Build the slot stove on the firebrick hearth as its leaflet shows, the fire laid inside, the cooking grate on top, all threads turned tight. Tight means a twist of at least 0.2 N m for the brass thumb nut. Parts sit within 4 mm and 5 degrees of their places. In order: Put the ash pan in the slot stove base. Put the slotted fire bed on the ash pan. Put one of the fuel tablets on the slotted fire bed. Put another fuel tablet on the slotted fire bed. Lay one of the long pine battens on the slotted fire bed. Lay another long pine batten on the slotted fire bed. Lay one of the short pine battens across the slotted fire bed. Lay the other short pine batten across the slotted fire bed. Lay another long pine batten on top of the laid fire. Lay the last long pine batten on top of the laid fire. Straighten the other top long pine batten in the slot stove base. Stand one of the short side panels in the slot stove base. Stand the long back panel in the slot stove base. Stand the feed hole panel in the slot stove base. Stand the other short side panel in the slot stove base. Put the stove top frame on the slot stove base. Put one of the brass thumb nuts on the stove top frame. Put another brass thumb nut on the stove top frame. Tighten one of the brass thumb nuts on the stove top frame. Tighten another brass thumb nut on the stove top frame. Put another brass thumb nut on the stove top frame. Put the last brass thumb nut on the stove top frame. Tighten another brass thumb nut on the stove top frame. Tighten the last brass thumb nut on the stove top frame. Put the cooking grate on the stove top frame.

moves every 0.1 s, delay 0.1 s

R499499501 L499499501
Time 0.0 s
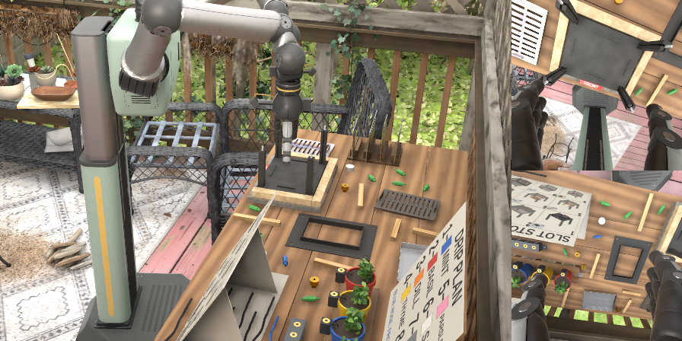C528 R522682633499600500501500600126t500425645i523574647m500574647r477574647e447596628 L526703751500600500498500400126t500576645i523426647m500426647r477426647e497610816

hold
R498498500500501500500
R496498499500502499500
R495497497501503499500
R494496495501505499500
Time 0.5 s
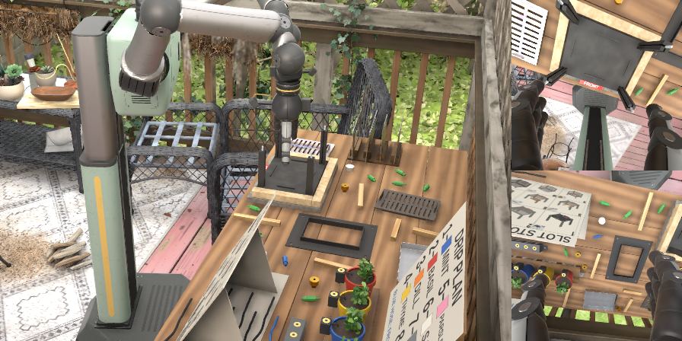C528 R521682632500600501503499600126t500425645i523574647m500574647r477574647e445596627 L526703751500600500498500400126t500576645i523426647m500426647r477426647e497610816

R493496493501507499500e494500497
R491496492502508499500e492500497
R490496491503509499500e490502495
R488496490503510499500e488504493
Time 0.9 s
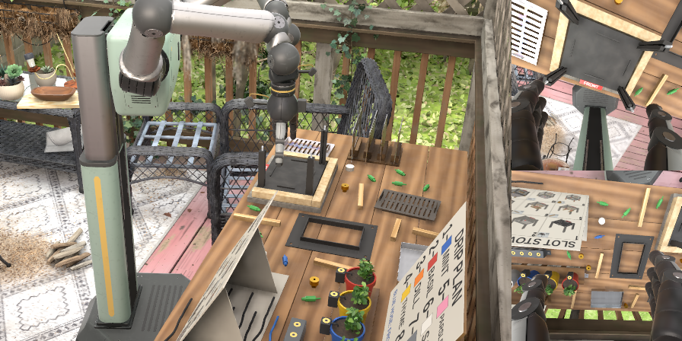C528 R518681628502600504515496599126t500425645i523574647m500574647r477574647e440597624 L526703751500600500498500400126t500576645i523426647m500426647r477426647e497610816

R487496490504511499500e487505492
R486497490504513498500e484506491
R486498489505514498500e484507490
R485499490506514499500e484509490
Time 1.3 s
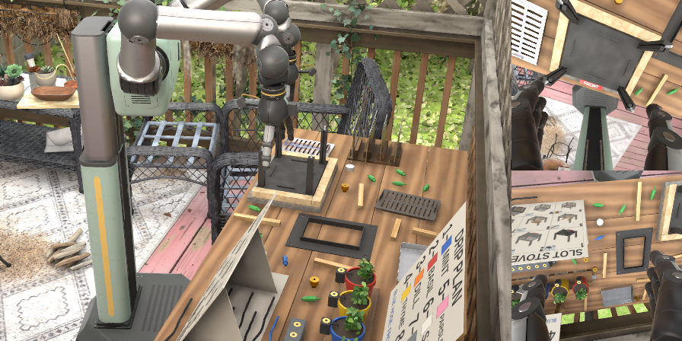C528 R513680624505600508531490595126t500425645i523574647m500574647r477574647e434599621 L526703751500600500498500400126t500576645i523426647m500426647r477426647e497610816

R484500491507515500500e483511489
R484502492507515500500e482513489
R484503494508516500500e481515488
R484505496509516500500e482517488
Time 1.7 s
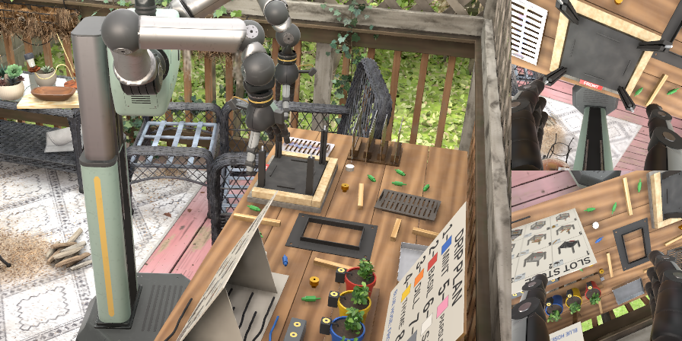C528 R507680620509598518551480584126t500425645i523574647m500574647r477574647e426604616 L526703751500600500498500400126t500576645i523426647m500426647r477426647e497610816

R485506499511516501500e483519488
R486508501512515501500e484521488
R488509504512515502500
R490510508512515503500
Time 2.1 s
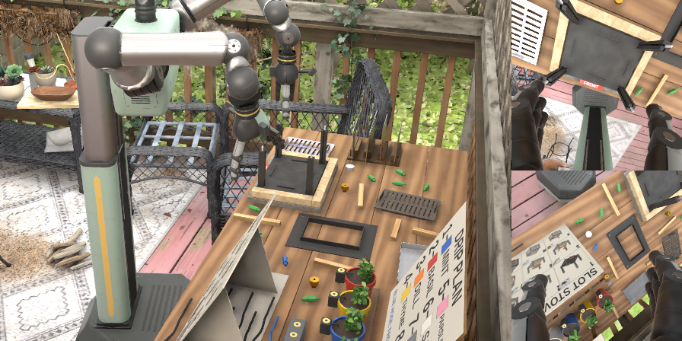C528 R501684619514594531569468565126t500425645i523574647m500574647r477574647e417612611 L526703751500600500498500400126t500576645i523426647m500426647r477426647e497610816

R491511511513514503500
R493511514514513504500
R496511518514512505500e498528490
R499511521514510506500e502532489
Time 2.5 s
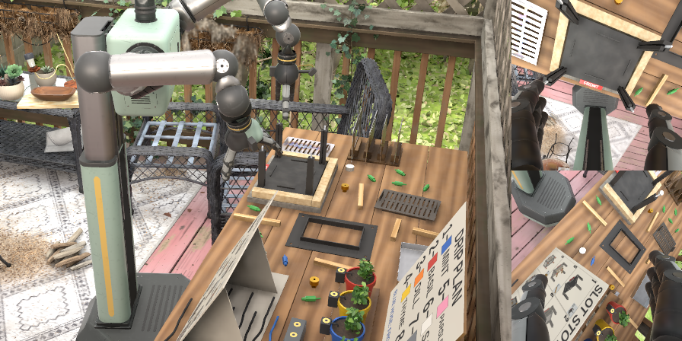C528 R499689624517587546583462541126t500425645i523574647m500574647r477574647e411624606 L526703751500600500498500400126t500576645i523426647m500426647r477426647e497610816

R501509525514509506500e504533490
R502508528514508507500e507531492
R503506530513506508500e512529493
R505504533513505509500e516528494
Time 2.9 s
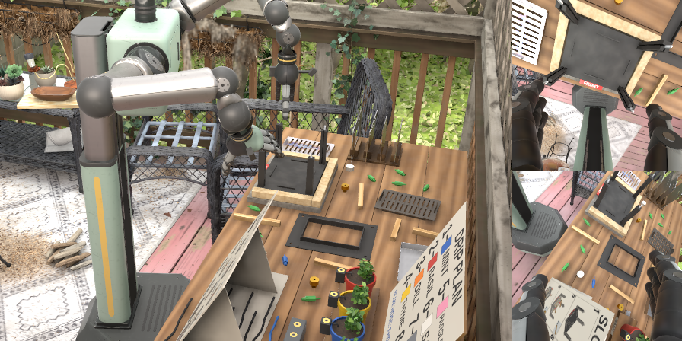C528 R500693637516576563591465520126t500425645i523574647m500574647r477574647e413640601 L526703751500600500498500400126t500576645i523426647m500426647r477426647e497610816

R506501535512504510500e520527495
R506499536510502510500e523524496
R507498538509500509500e526521497
R506497537507499509500
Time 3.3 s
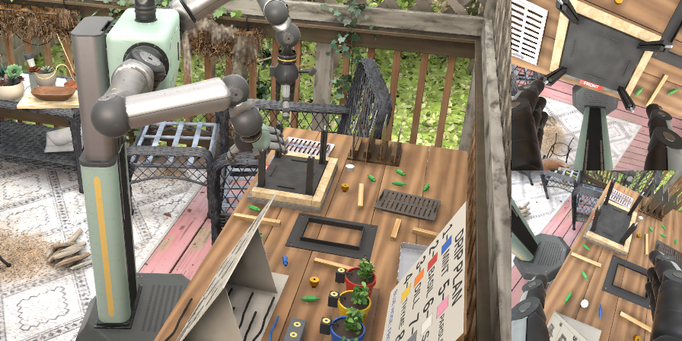C528 R503693650509568573596475512126t500425645i523574647m500574647r477574647e419648600 L526703751500600500498500400126t500576645i523426647m500426647r477426647e497610816

R506496536505498508500
R507497535503496507500e531510502
R507499533501494504500e533506504
R508499531498492502500e534500506
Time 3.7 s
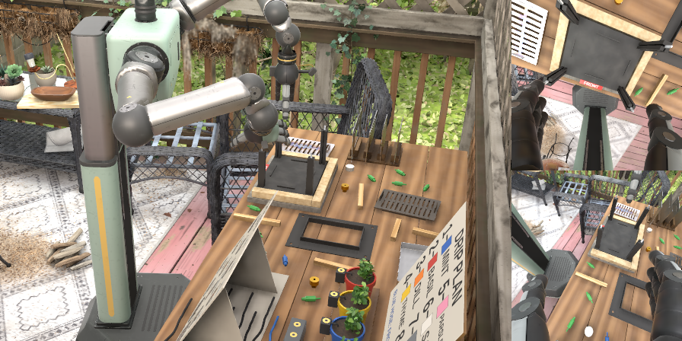C528 R506692667497563577598485516126t500425645i523574647m500574647r477574647e435654601 L526703751500600501498501400126t500576645i523426647m500426647r477426647e498610816

R508502529496491500500e534496507
R509500527494491498500e533490509
R508501525493491497500e531487510
R507502520492491497500e530485511
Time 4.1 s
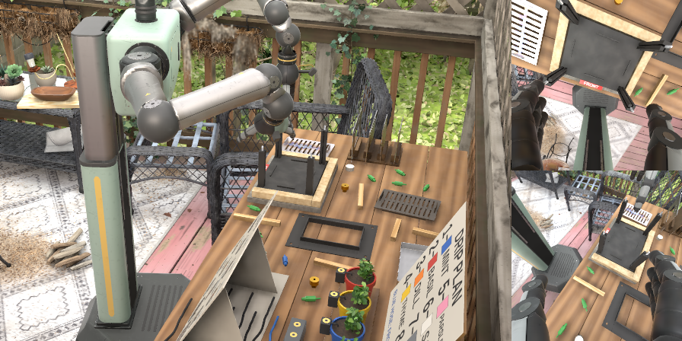C528 R510693677488568572595487528126t500425645i523574647m500574647r477574647e445652603 L526703751500600501498501400126t500576645i523426647m500426647r477426647e497610816

R507501516491491496500e528479513
R507500513490492496500e524476512
R506500510490493496500e521476513
R506499506489494496500e518475513
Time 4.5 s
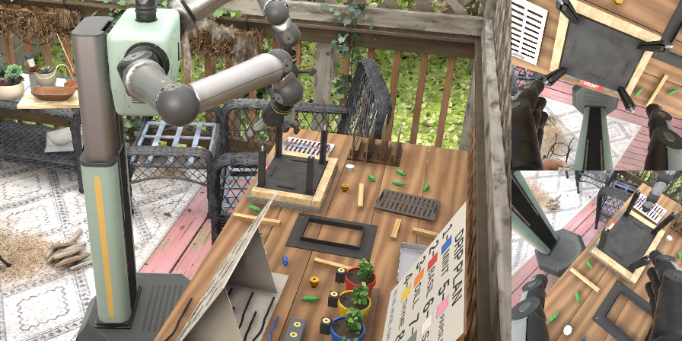C528 R514695683483579559589487543126t500425645i523574647m500574647r477574647e458641609 L526703751500600501498501400126t500576645i523426647m500426647r477426647e497610816

R506498502488495496500e516473514
R506497498488495496500e513472514
R506496496488496495500e510472514
R506495493488497495500e507472514
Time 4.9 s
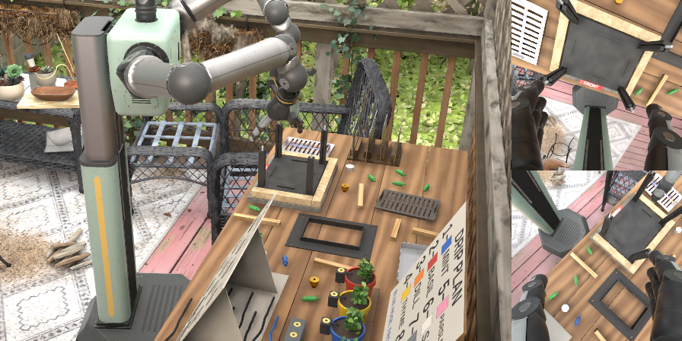C528 R517694682484589543585490552126t500425645i523574647m500574647r477574647e463630614 L526703751500600501498501400126t500576645i523426647m500426647r477426647e497610816

R506494491488497496500e505472514
R506492489488498496500e503472515
R505491487489499496500e501474514
R505491486489500496500e499475513
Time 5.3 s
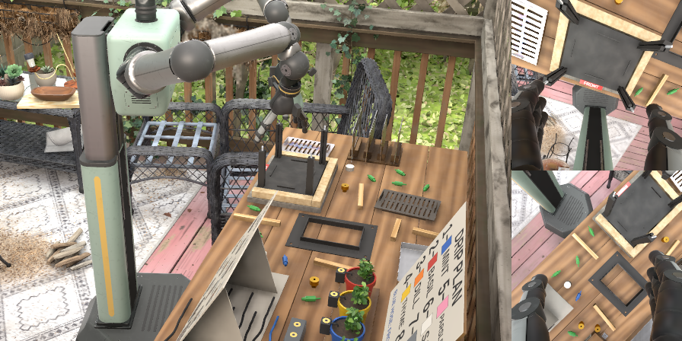C528 R520692676489596527583494556126t500425645i523574647m500574647r477574647e463618620 L526703751500600501498501400126t500576645i523426647m500426647r477426647e497610816

R504490486490500496500e498477512
R503490486491500496500e497479512
R503490486491501496500e497481511
R502490486492501497500e497483511
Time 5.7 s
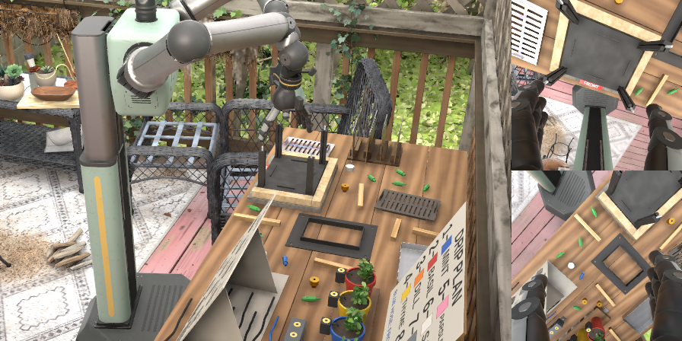C528 R522689670494599515583497556126t500425645i523574647m500574647r477574647e461611623 L526703751500600501498501400126t500576645i523426647m500426647r477426647e497610816

R501490488493501497500e497484510
R501490489493501497500e497486509
R501491490494501498500e498489509
R500493492496501499500e499491508
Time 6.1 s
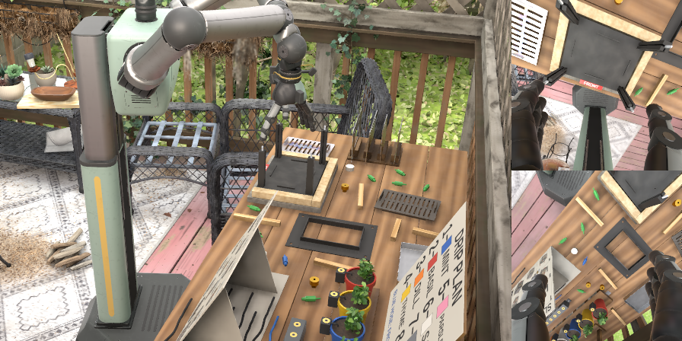C528 R523684663498600504584499555126t500425645i523574647m500574647r477574647e458603627 L526703751500600501498501400126t500576645i523426647m500426647r477426647e497610816

R500494494496501499500e499492506
R500495496e500494504
R499497498498500499500
R499497499
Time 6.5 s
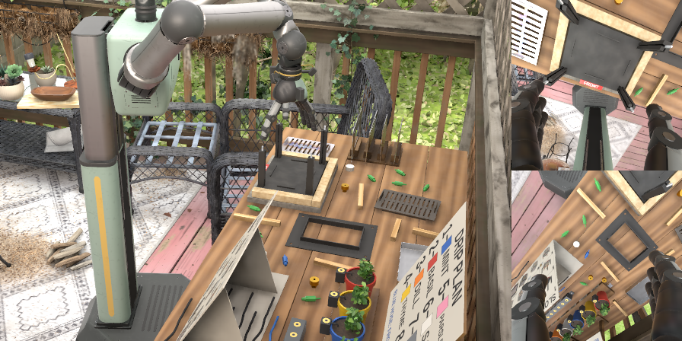C528 R524683661499600501584500554126t500425645i523574647m500574647r477574647e457601628 L526703751500600500498500400126t500576645i523426647m500426647r477426647e497610816

hold
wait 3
R498499502
R497498503
hold
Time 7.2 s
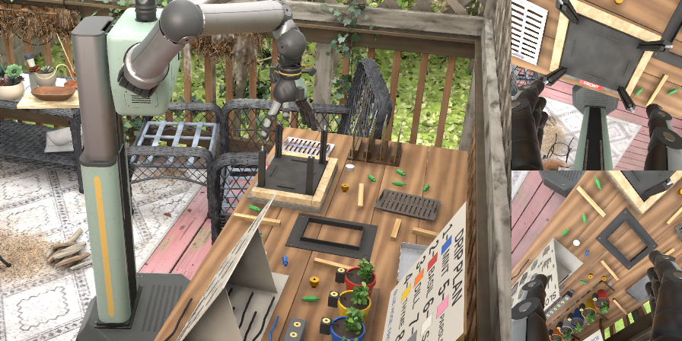C528 R524683661500600500584500554126t500425645i523574647m500574647r477574647e457601628 L526703751500600501498501400126t500576645i523426647m500426647r477426647e497610816

hold
hold
Rt500501500i500499500m500499500r500499500 L505498507500491500500t500498500i500502500m500502500r500502500e496495501
Rt500505500i500495500m500495500r500495500 L512496514500481500500t500495500i500505500m500505500r500505500e495494504
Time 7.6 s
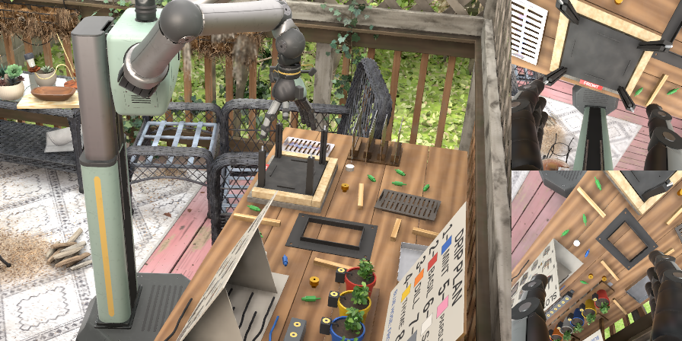C528 R523682661500600500584500554126t500425645i523574647m500574647r477574647e457600628 L526703751500600500498500400126t500576645i523426647m500426647r477426647e497610816

Rt500508500i500492500m500492500r500492500 L518493519499473500500t500492500i500508500m500508500r500508500e498499508
Rt500510500i500490500m500490500r500490500 L521493522500469499500t500490500i500510500m500510500r500510500e500502509
Rt500510500i500490500m500490500r500490500 L522494523500468500500t500490500i500511500m500511500r500511500e497497505
Rt500508500i500489500m500489500r500489500 L522493523500468500500t500491500i500511500m500511500r500511500e497497504
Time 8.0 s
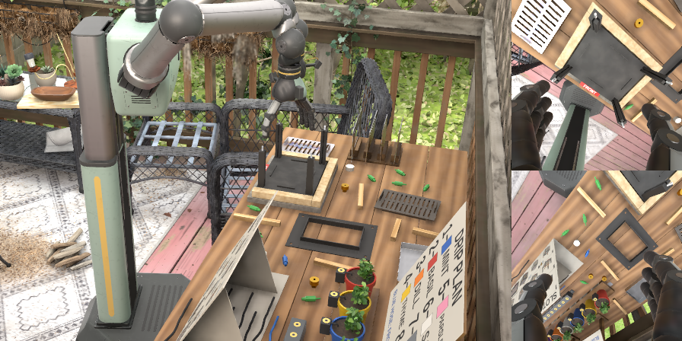C528 R523682661500600500584500554113t500434646i523564647m500564647r477564647e457601628 L535701759500600500541500409113t500566645i523436647m500436647r477436647e495608820

Rt500507499i500489499m500489499r500489499 L522492522500467499500t500493500i500511500m500511500r500511500e500502505
Rt500506499i500489499m500489499r500489499 L521493522500468500500t500494500i500511500m500511500r500511500e502505505
Rt500506500i500490500m500490500r500490500 L519494520500471500500t500494500i500511500m500511500r500511500e500500500
Rt500507499i500489500m500489500r500489500 L516495517500475500500t500493500i500511500m500511500r500511500e499497498
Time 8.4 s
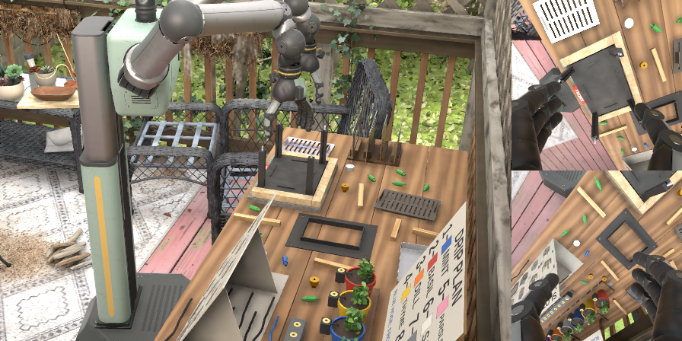C528 R523682661500600500584500554094t500441645i523552646m500552646r477552646e457601628 L544698767500600500575500434094t500559646i523448647m500448647r477448647e495609822

Rt500508499i500489500m500489500r500489500 L511496513500482499500t500492499i500511500m500511500r500511500
Rt500510500i500488500m500488500r500488500 L507497509500488499500t500491499i500512500m500512500r500512500
Rt500510500i500488500m500488500r500488500 L503498505500494500500t500490500i500512500m500512500r500512500
Rt500510500i500488500m500488500r500488500 Lt500490500i500512500m500512500r500512500
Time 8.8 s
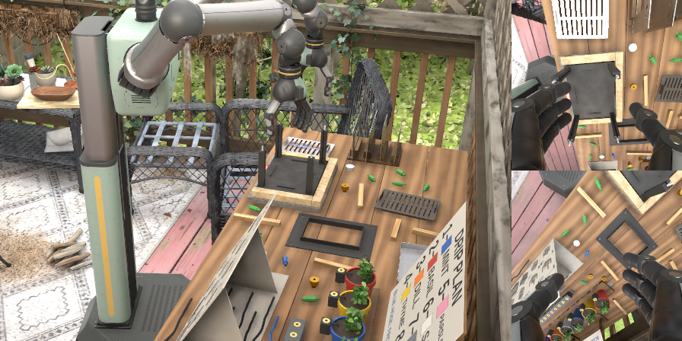C528 R523682661500600500584500554071t500450645i523538646m500538646r477538646e457600628 L550697773500600500592500460070t500550645i523462647m500462647r477462647e495608823

Rt500510500i500488500m500488500r500488500 Lt500490500i500512500m500512500r500512500
Rt500510500i500488500m500488500r500488500 Lt500490500i500512500m500512500r500512500
Rt500510500i500488500m500488500r500488500 Lt500490500i500506500m500506500r500506500
Rt500511500i500490500m500490500r500490500 Lt500489500i500506500m500506500r500506500
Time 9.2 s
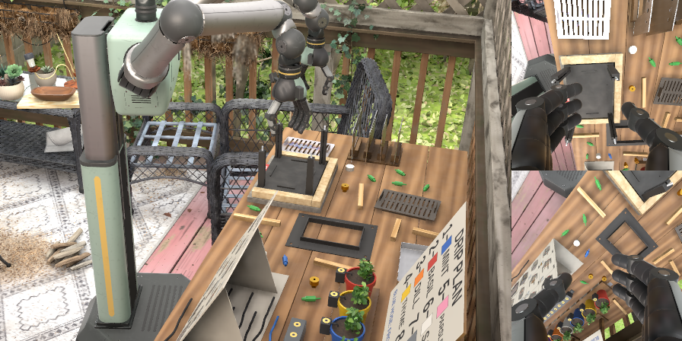C528 R523682661500600500584500554046t500461645i523524647m500524647r477524647e457600628 L550697773500600500592500460046t500540645i523476647m500476647r477476647e495608823

Rt500512500i500495500m500495500r500495500 L498499502t500488500
Rt500512500i500497500m500497500r500497500 L497499502t500487500
Rt500512500 Lt500497499i500503499m500503499r500503499
Rt500503500 Lt500488496i500507498m500507498r500507498
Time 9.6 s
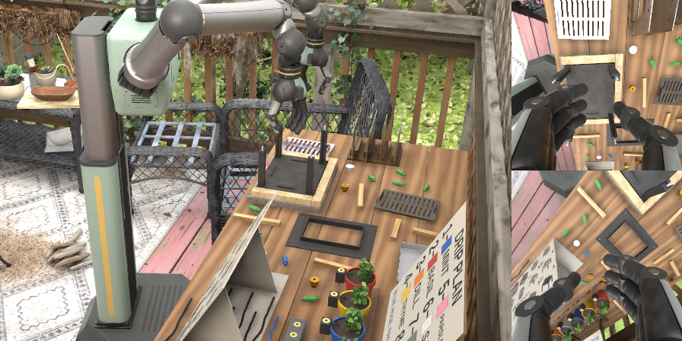C528 R523682661500600500584500554027t500473645i523517647m500517647r477517647e457600628 L550697773500600500592500460029t500527645i523480647m500480647r477480647e495608823

Rt500507498i500495499m500495499r500495499 L499499501t500497500i500500499m500500499r500500499
Rt500501500i500499500m500499500r500499500 Lt500496500i500498500m500498500r500498500
Rt500505500 Lt500499500i500499500m500499500r500499500 B501501500
Lt500490497i500505499m500505499r500505499 B508504500
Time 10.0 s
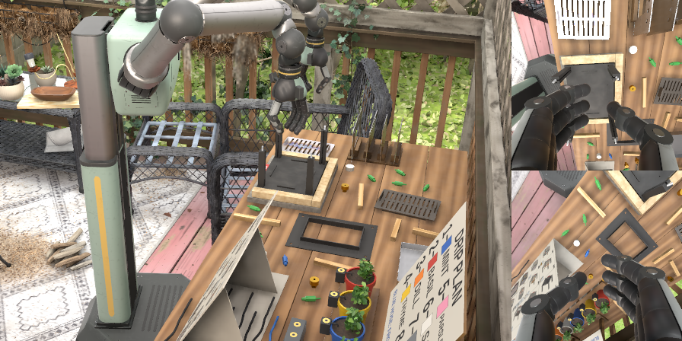C528 R523682661500600500584500554019t500479644i523515646m500515646r477515646e457600628 L550697773500600500592500460023t500522644i523482646m500482646r477482646e495608823

Rt500503500i500499500m500499500r500499500 Lt500499501i500499501m500499501r500499501 B520510499
Rt500511496i500494498m500494498r500494498 Lt500497500i500501500m500501500r500501500 B531515499
Rt500501500i500501500m500501500r500501500 Lt500503502i500496501m500496501r500496501 B539520499
B544523499
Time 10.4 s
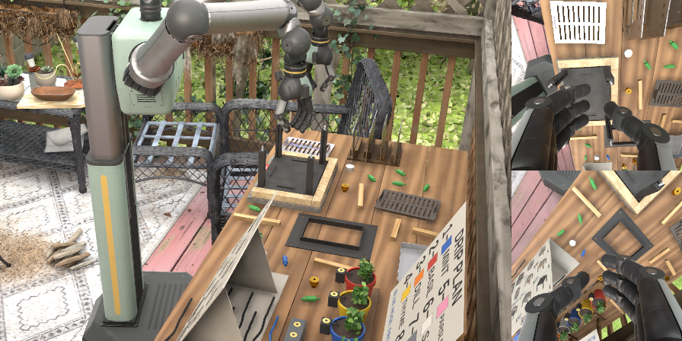C528 R530682664500600500584500554014t500482644i523514646m500514646r477514646e465600632 L556696776501600500592500460018t500519644i523483646m500483646r477483646e503608826

B546524499
Rt500498501 Li500499500m500499500r500499500 B542521499
Lt500501500 B536518499
B526513499
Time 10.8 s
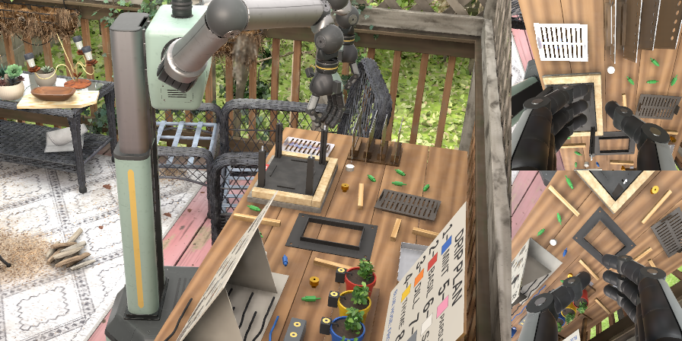C528 R551683674500600500584501554015t500483644i523516646m500516646r477516646e483600641 L578697787500600500592500460022t500520645i523481646m500481646r477481646e522608836

B515507500
hold
hold
hold
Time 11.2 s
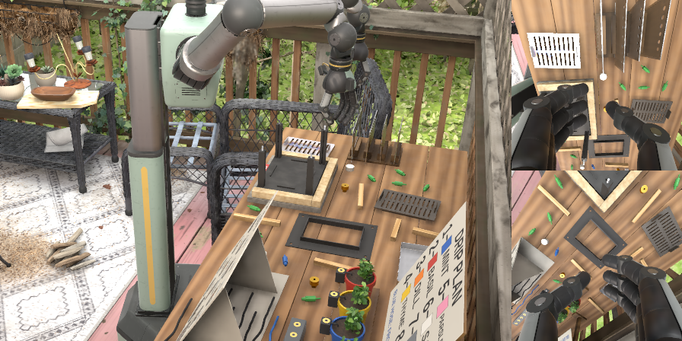C528 R558682678500600500584500554016t500482645i523516646m500516646r477516646e490600644 L585697790500600500591500460023t500521645i523481646m500481646r477481646e530608840

hold
hold
hold
hold
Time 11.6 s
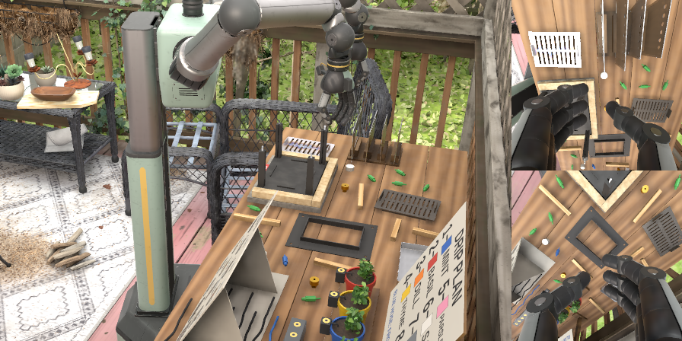C528 R558682677500600500584500554016t500482645i523516646m500516646r477516646e491600645 L585697789500600500592500460023t500521645i523481646m500481646r477481646e530608839

hold
hold
hold
R507511495500504499500
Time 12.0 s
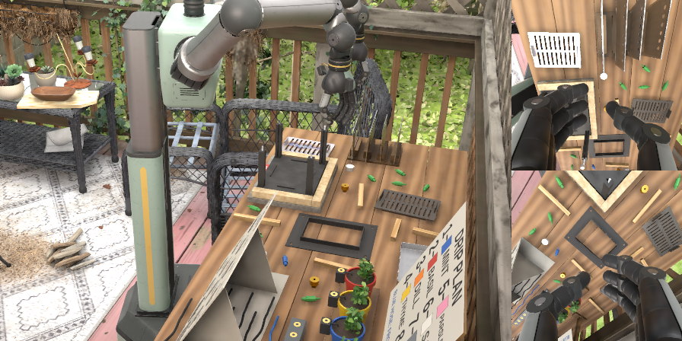C528 R557682677500600500584500554016t500482645i523516646m500516646r477516646e491600645 L584697789500600500591500460023t500521645i523481646m500481646r477481646e530608839

R517524488499508498500
R523534482499511497500
R526538480500513496500
R527540478500514496500e520528493
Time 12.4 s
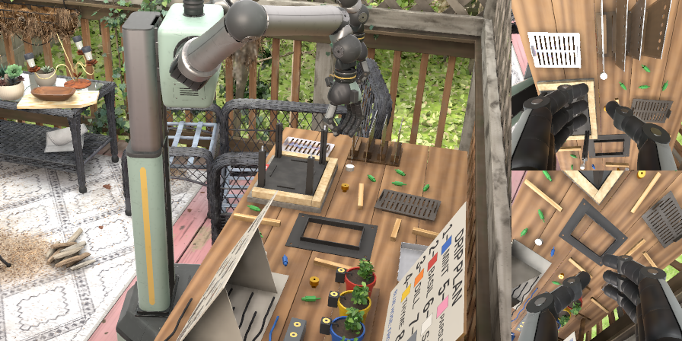C528 R565694671503600499591498542016t500482645i523516646m500516646r477516646e497608642 L585697789500600500592500460023t500521645i523481646m500481646r477481646e530608839

R526540478500513496500e520530494
R526540479500513495500e519533493
R527540479500514495500e519536494
R527540479500514495500e519535497
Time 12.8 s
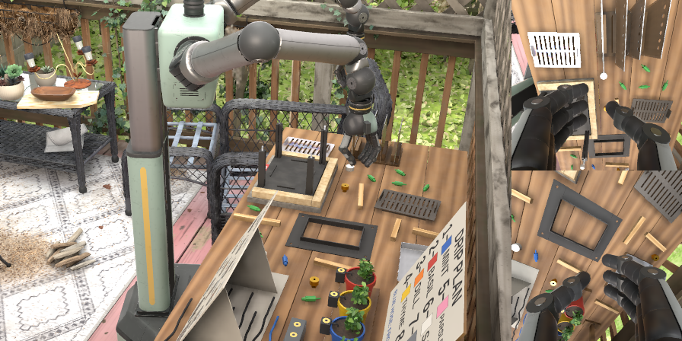C528 R577711661507600498597493523016t500482645i523516646m500516646r477516646e505622639 L584697789500600500592500460023t500521645i523481646m500481646r477481646e530608839

R527541479500514495500e519537499
R527540479500513495500e517538500
R527540479501513495500e519538504
R527540479501514495500e518531508
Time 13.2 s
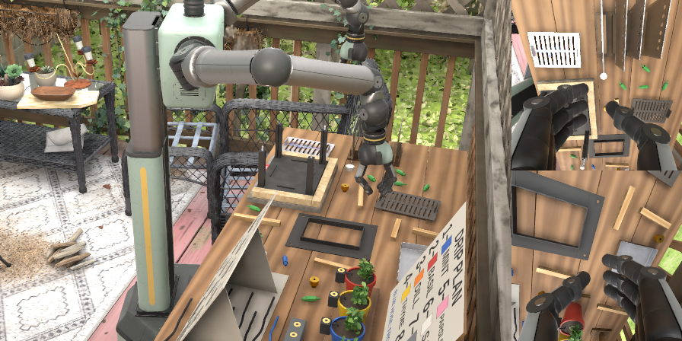C528 R590730651512599497599488503016t500482645i523516646m500516646r477516646e512637639 L585697789500600500592500460023t500521645i523481646m500481646r477481646e530608839

R527540479501514495500
R525536481501512495500
R523531485501510495500
R517523489501508496500
